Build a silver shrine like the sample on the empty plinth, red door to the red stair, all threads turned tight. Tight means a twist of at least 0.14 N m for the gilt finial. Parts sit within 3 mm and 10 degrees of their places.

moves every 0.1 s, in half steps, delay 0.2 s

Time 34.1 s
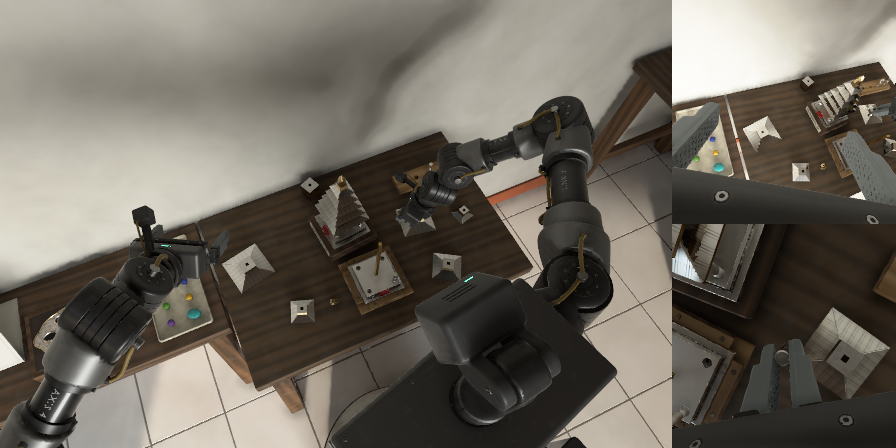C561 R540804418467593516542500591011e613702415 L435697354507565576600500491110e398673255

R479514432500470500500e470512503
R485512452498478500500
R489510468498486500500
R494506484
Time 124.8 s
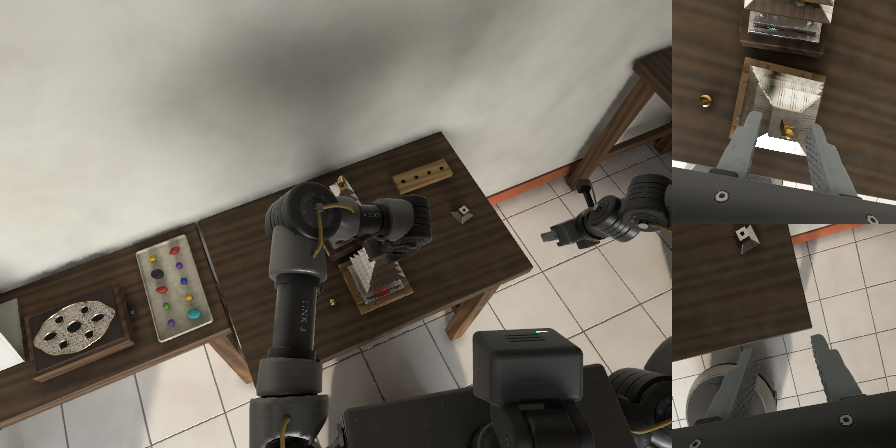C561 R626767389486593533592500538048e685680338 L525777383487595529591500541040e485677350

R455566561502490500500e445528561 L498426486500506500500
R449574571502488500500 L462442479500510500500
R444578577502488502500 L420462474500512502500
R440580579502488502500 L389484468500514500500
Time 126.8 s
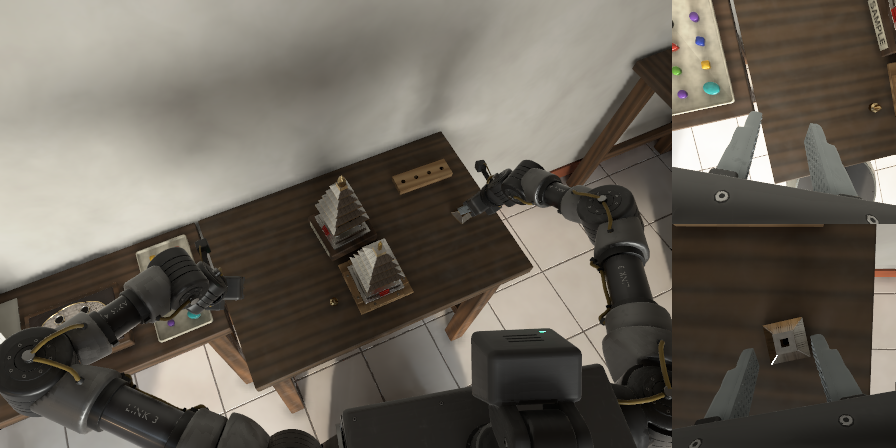C561 R592815436477593530580500560048e631713369 L435764353500593536600500498040e396677289

L494500498
hold
hold
R498512502500500500487
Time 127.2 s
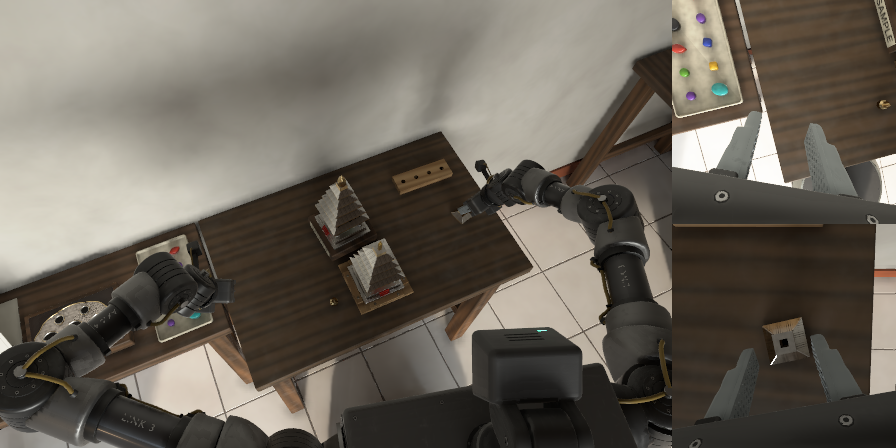C561 R592815436477593530580500560048e631713369 L432764352501593536600500496040e394679283

R494524506
R492534504
R496536506
R498532502
R500526500
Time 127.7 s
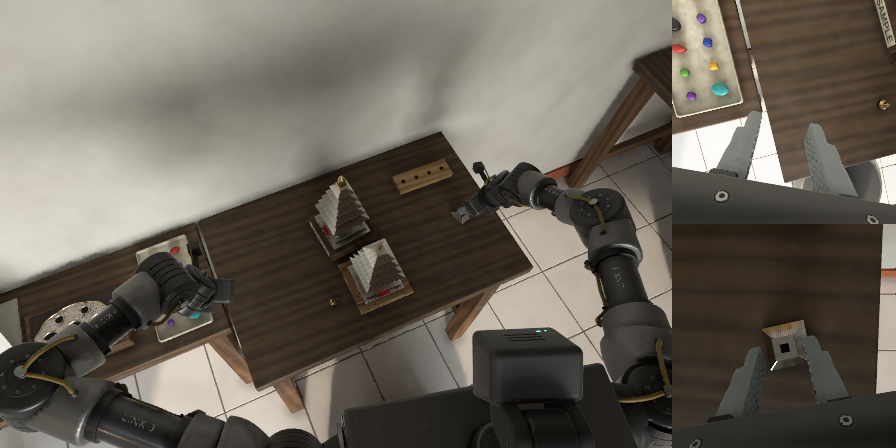C561 R591820437477593530580500560035e626718369 L432764352501593536600500497040e394679284

R500516500
hold
hold
hold
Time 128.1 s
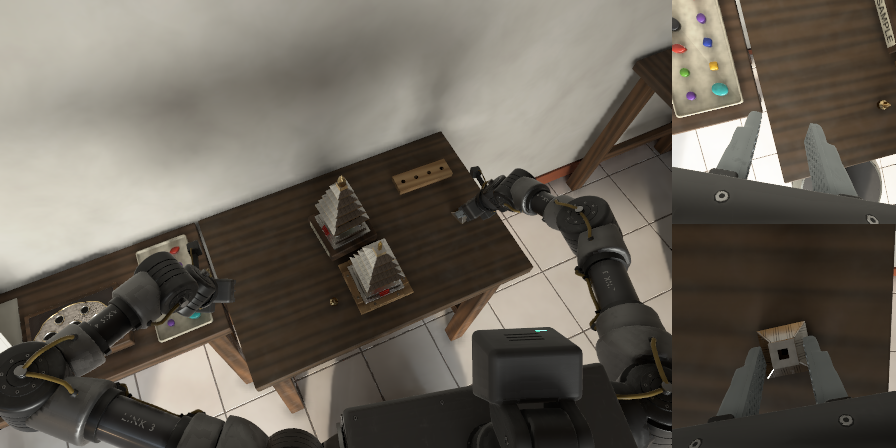C561 R591824437477593530580500560035e624722368 L432764352501593536600500497040e394679284

R500498500500500500465
hold
hold
hold
hold
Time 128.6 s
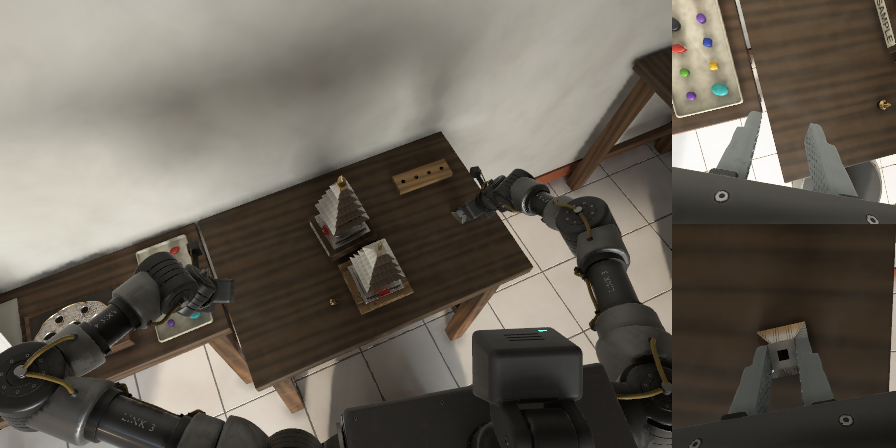C561 R591824437477593530580500560021e624722368 L432764352501593536600500497040e394679284

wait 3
R500488500
R500474498
R494456494
R486446486
R471434473500502502500
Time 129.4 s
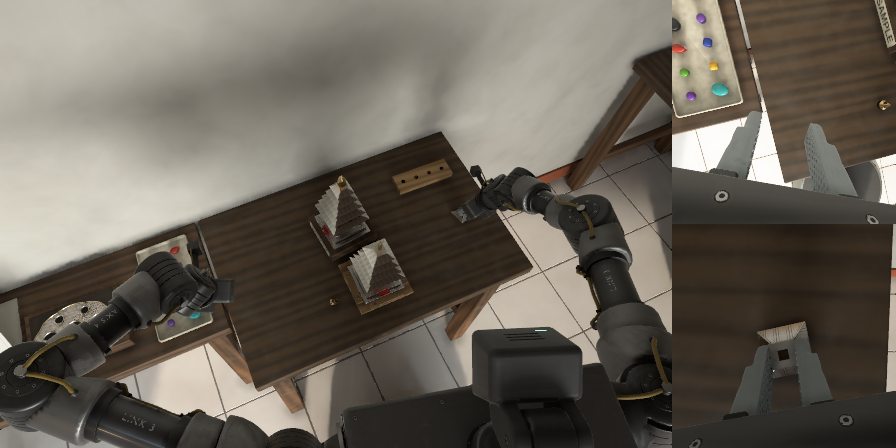C561 R591822437477593531580500560021e625720368 L432764352501593536600500497040e394679284

R457428459498504502500
R445416449498506500500e524428506
R437406443498506500500e512424508
R435402439500506500500e502424508
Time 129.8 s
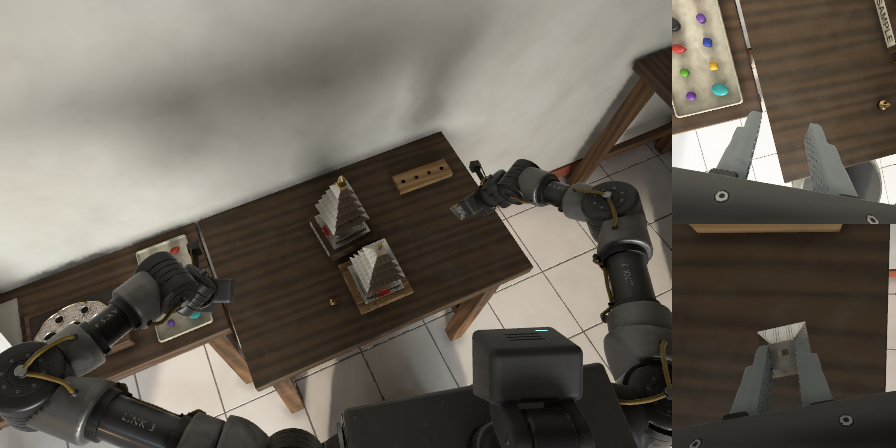C561 R585808431477592531581500558021e634706370 L432764352501593536600500497040e394679284

R433402437500506500500e496430506
R435402439498508500500
R435402439498508500500
R433402441498506500500
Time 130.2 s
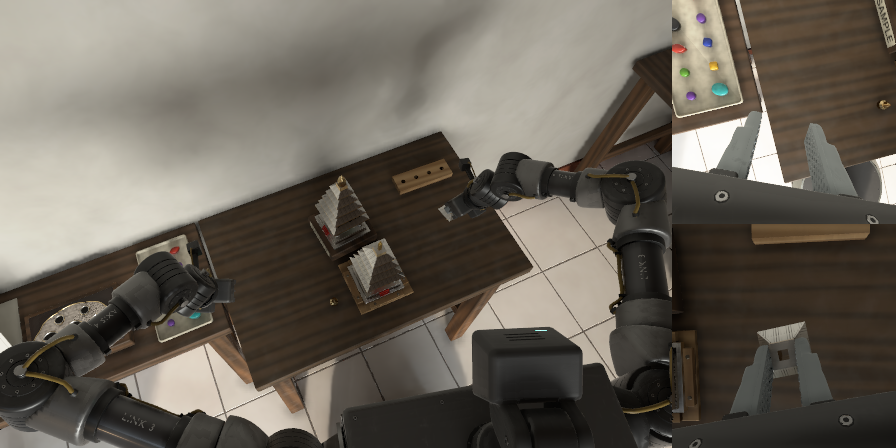C561 R572788419479592532584500555021e633691371 L432764352501593536600500497040e394679284

R433404439498506498500
R433406437498508498500
R429408435500508500500
R419426426500508500500e422438496
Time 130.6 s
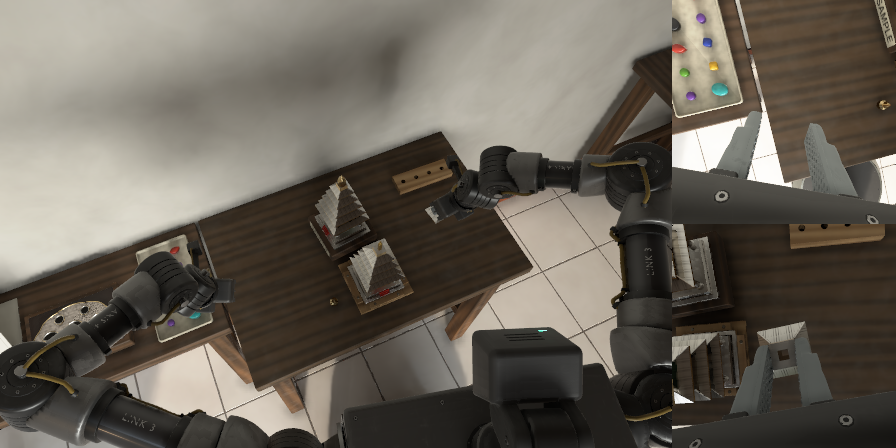C561 R561771408480592533586500551021e629682372 L432764352501593536600500497040e394679284

R414450420498508500500e404448494
R412484418498510498500e394476496
R418508422498510500500e396496494
R429524433500508500500e406512494
